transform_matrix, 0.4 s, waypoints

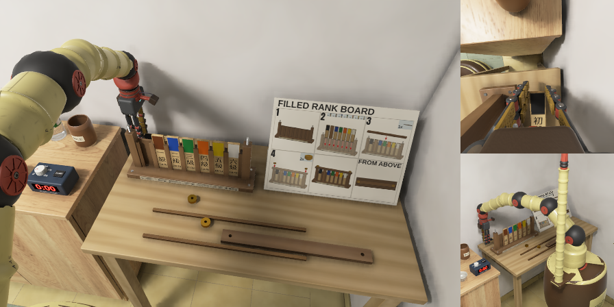R 808 129 842, 1 0 -100, 100 -6 1, 37. Base. Camera 21 -310 1605, 69 10 -72, 15 -99 0
matrix: 0.056 0.998 0.009 0.808 0.998 -0.056 0.004 0.129 0.004 0.008 -1.000 0.842; gripper: 0.037
base: 0.000 0.000 0.000

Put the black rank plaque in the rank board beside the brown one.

matrix: 0.292 0.906 0.307 0.792 0.945 -0.324 0.055 0.120 0.149 0.274 -0.950 1.004; gripper: 0.026
